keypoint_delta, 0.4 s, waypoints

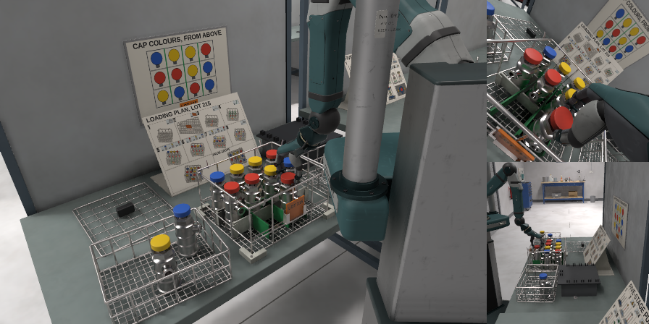R 106 535 912, 3 100 2, -62 1 79, 36, tips 15 21 124, 24 74 125, 7 70 125. Base. Camera 1443, -3 46 89, 100 6 0

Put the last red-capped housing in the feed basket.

R500508499491500512509500490t502523494i498487497m500491497 B500500500
